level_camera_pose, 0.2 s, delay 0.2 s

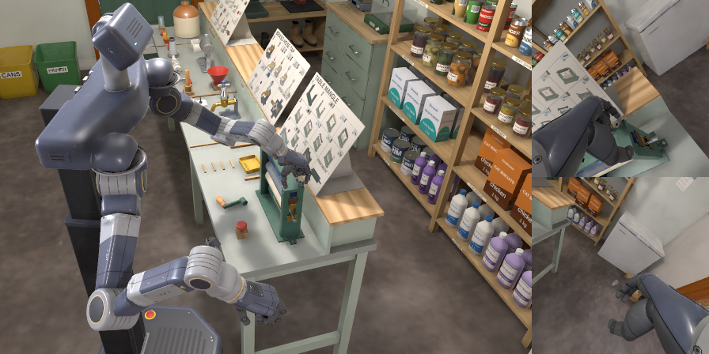R 5 921 679, 0 100 0, 98 0 20, 40, tips 15 20 124, 23 74 125, 6 75 125, -10 40 66, -21 39 59. L 118 992 1263, 0 100 0, -94 0 -34, 36, tips 15 -14 125, 14 -86 125, 7 -44 74, -10 -41 66, -21 -39 59. Base. Camera 1243, 1 61 79, 100 -2 0
R501730420500600500598500520040t500500500i500500500m500500500r500500500l500500500 L530748566500600500406500466036t500500500i500500500m500500500r500500500l500500500 B500500500

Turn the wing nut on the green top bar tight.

Ri500501500l499500500 L525748564500600500406500466033i502507500m500500499l500500499
